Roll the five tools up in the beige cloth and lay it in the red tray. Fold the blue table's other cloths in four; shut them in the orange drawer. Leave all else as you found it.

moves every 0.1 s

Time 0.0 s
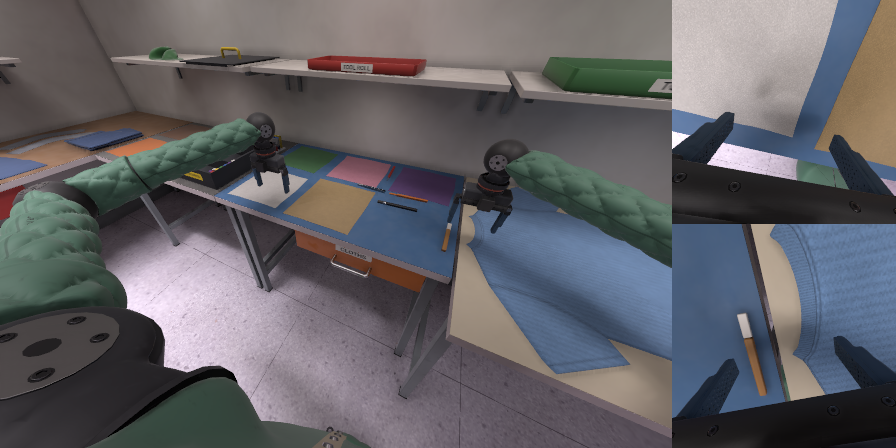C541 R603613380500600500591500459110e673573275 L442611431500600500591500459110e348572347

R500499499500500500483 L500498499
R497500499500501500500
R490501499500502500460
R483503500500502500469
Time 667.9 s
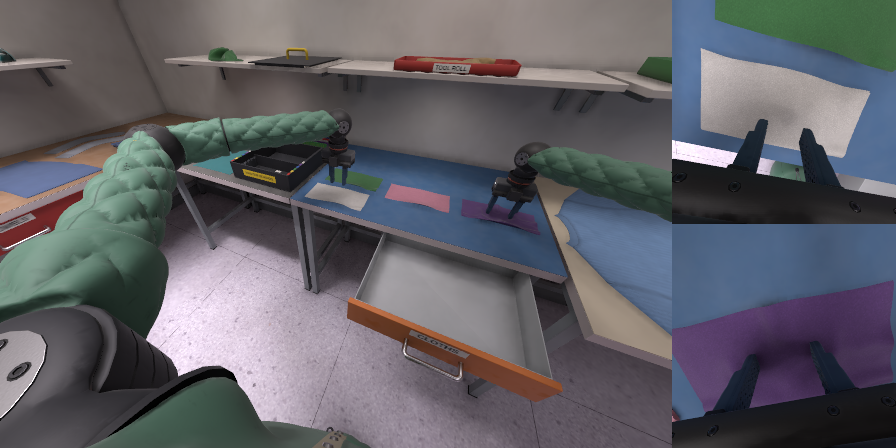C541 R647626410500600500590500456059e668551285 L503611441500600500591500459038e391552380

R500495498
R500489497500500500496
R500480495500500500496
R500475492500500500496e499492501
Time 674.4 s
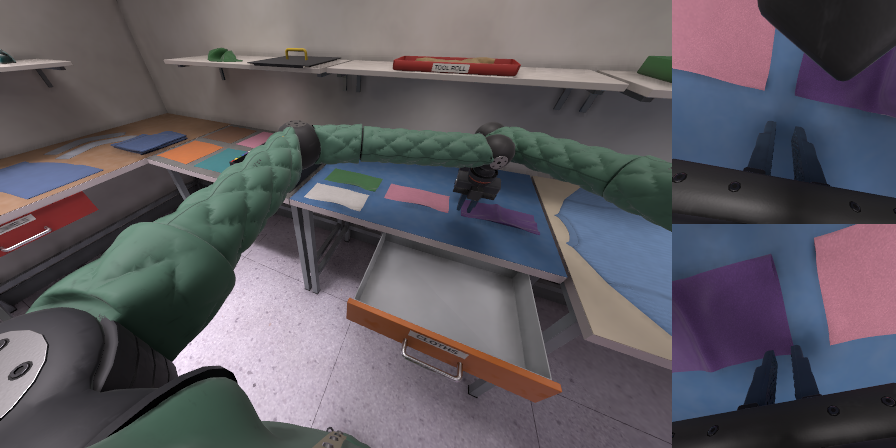C541 R626620431505600497410505542018e647551307 L606613400509598519591500458020e475553388

hold
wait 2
R498498499 L498499500
L497499500
R498498500
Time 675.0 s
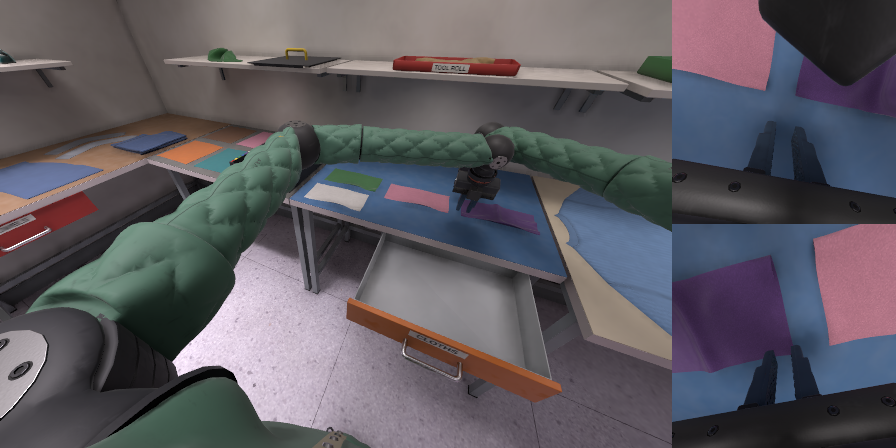C541 R626620431505600497410505543018e647551307 L606613400509598519591500458020e474553388

hold
hold
hold
R498501499
R498504499
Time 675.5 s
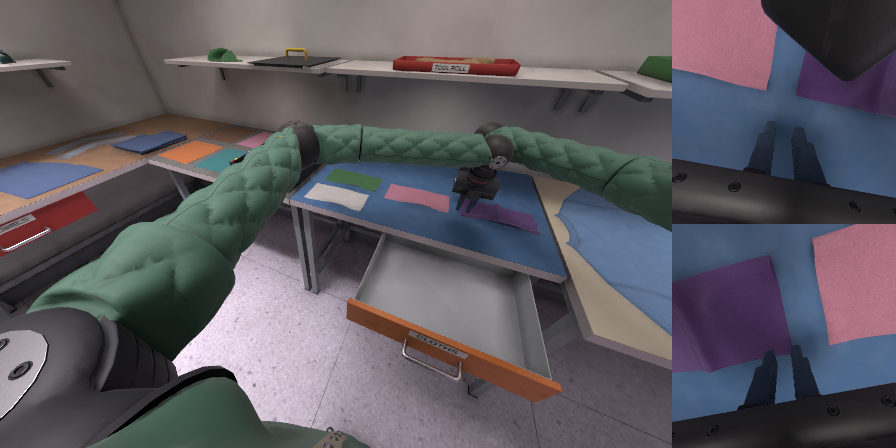C541 R626620431505600497410505543018e647552308 L606613400509598519591500458020e474553388

R498508499
R498511499
R498511499
R498509499e490508508
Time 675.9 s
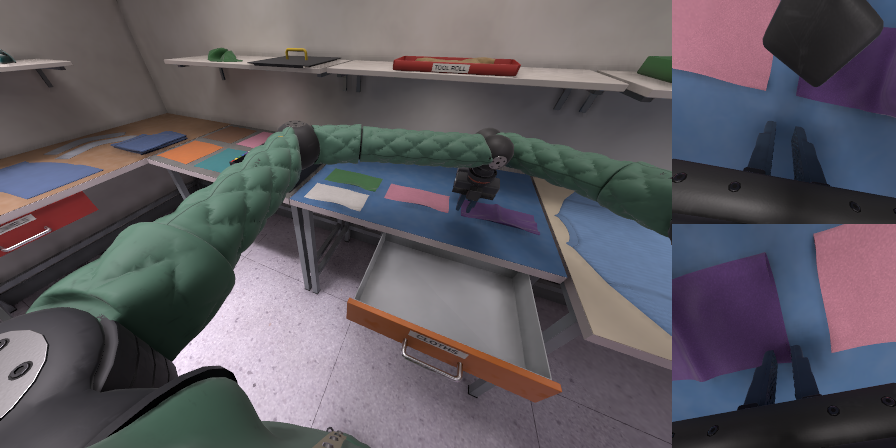C541 R625625431505600497410505543018e646554308 L606613400509598519591500458020e474553388

R498507499e490507508
R498504499e490509509
R499502499
hold
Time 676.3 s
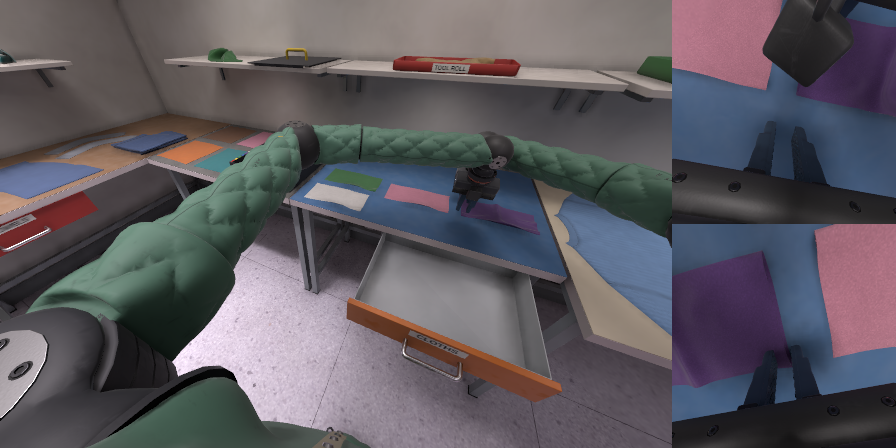C541 R625626431505600497410506543018e646554308 L606613400509598519591500458020e474553388

hold
hold
R500501498
R502501498
R503501497
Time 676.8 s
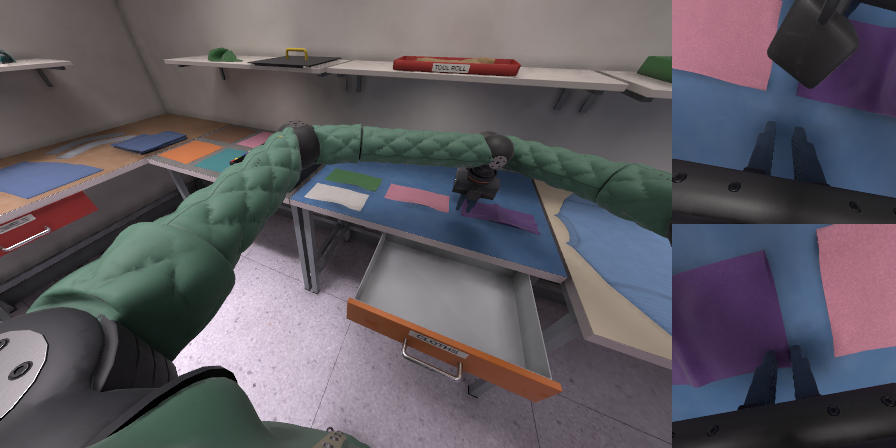C541 R626627431505600497410506542018e646554308 L606613400509598519591500458020e475553388

R504501497
hold
R501501498
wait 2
R500501498500500500497
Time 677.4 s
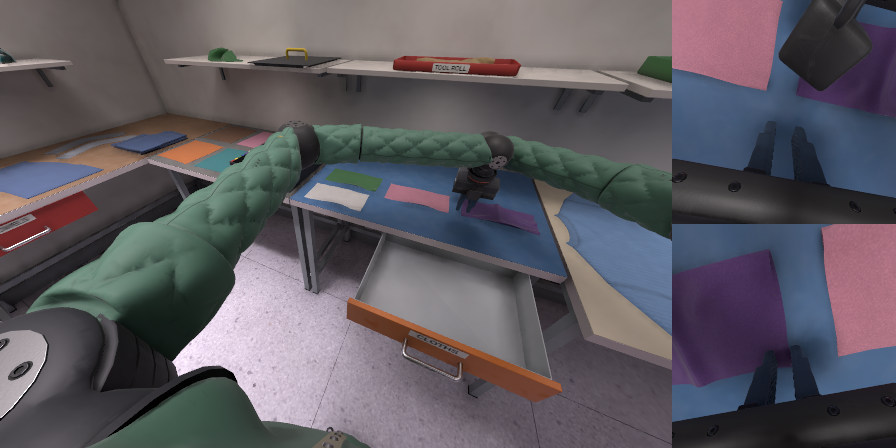C541 R626627430505600497410505542018e647554307 L606613400509598519591500458020e475553388

hold
R501501498
hold
R501501498500500500496
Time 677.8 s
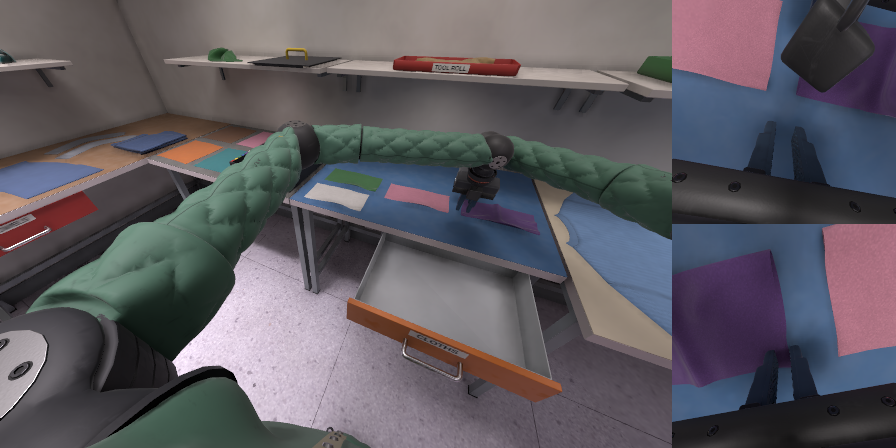C541 R626626430504600498410505542016e647554307 L606613400509598519591500458020e475553388

hold
hold
hold
R501502498500500499497
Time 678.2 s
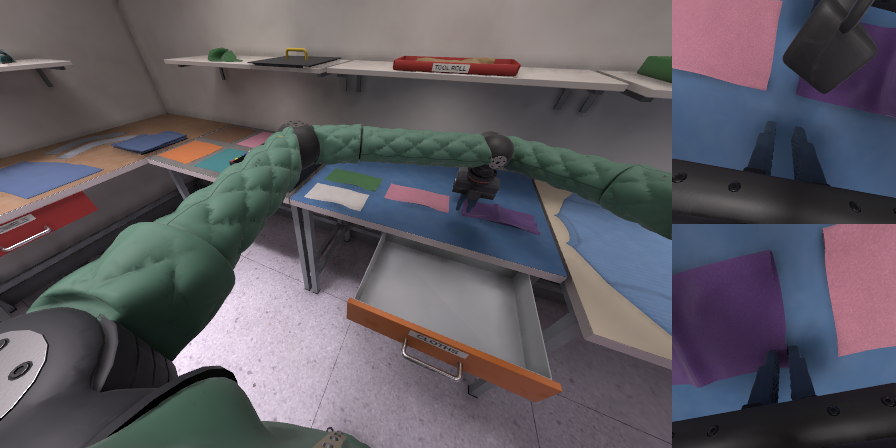C541 R626626430504600498409505542011e648554307 L606613400509598519591500458020e475553388

R501502498500500499497
hold
hold
R502502498499501500497
hold
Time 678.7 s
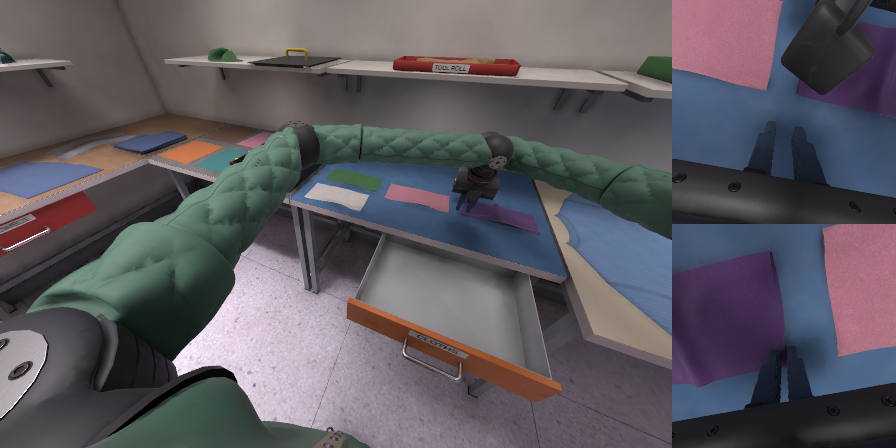C541 R627626430504600498409505542009e648554307 L606613400509598519591500458020e475553388

R502502497
hold
R502502498500500499497
R501502498500500499505
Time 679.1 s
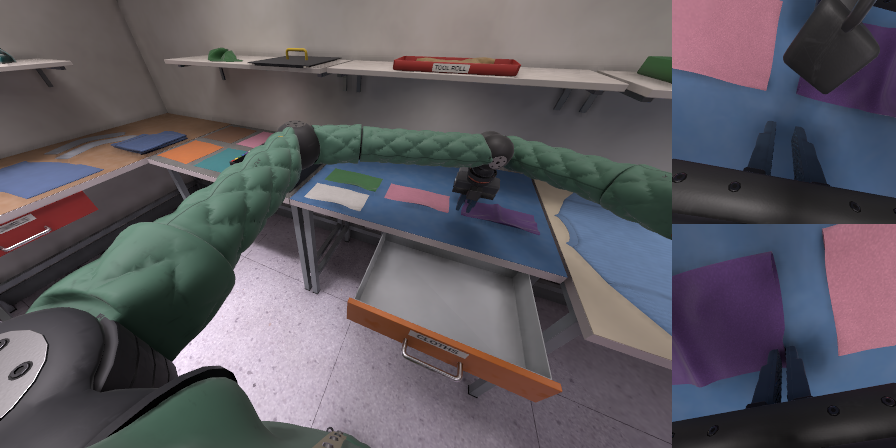C541 R627626430504600498410505542007e648554307 L606613400509598519591500458020e475553388

R502503497500500499505
hold
R502503498499500500500
R502503498
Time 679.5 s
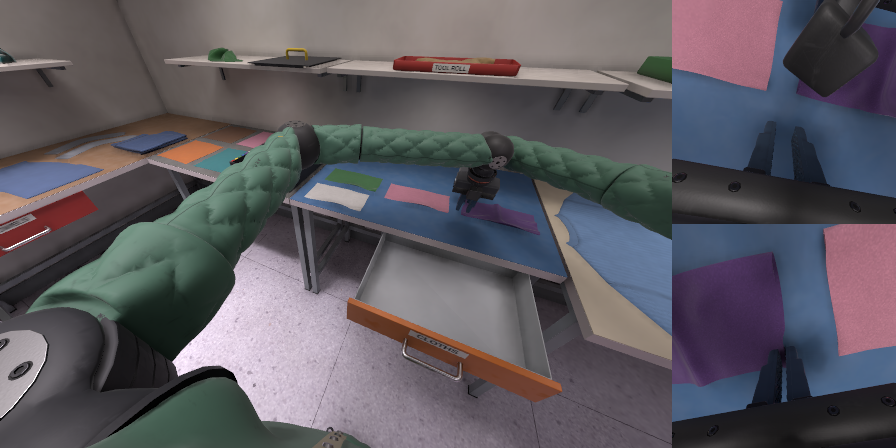C541 R627626430505600498409505542007e648554307 L606613400509598519591500458020e475553388

hold
hold
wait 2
R502501498498501500500
R501499498496501501500
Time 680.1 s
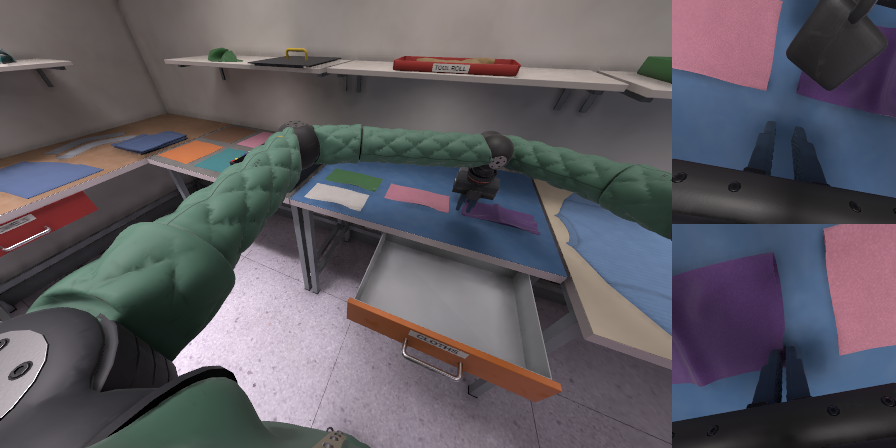C541 R627626430504600496410505542006e647554307 L606613400509598519591500458020e475553388

R500497498494500502500
R499495498493500503505
R499493498492501503500
R498492499493501503505
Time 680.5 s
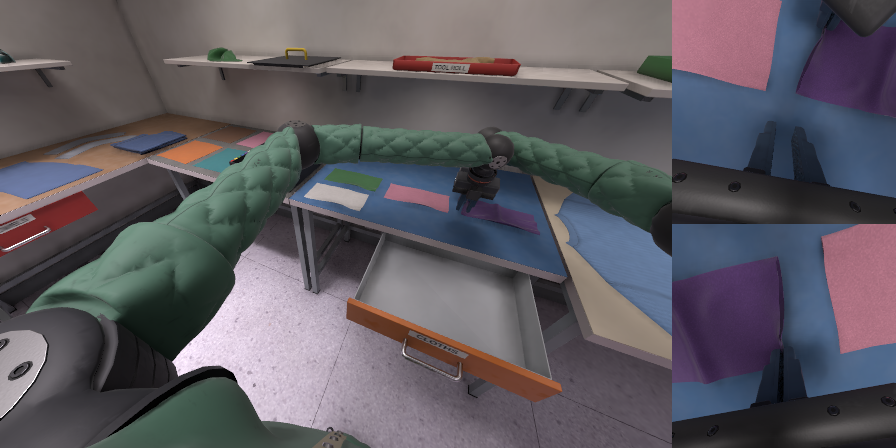C541 R627624430499599486410506543002e643555311 L606613400509598519591500458020e474553388

R497493499495500502505
R498494499497500502500
hold
hold
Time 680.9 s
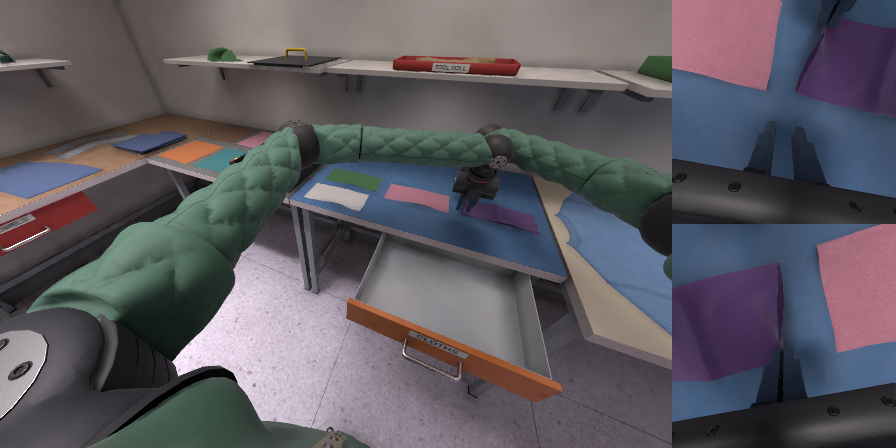C541 R627623430497598482410505542002e640555313 L606613400509598519591500458020e474553388

hold
hold
hold
R499499499498500500500 L503501503498500500500
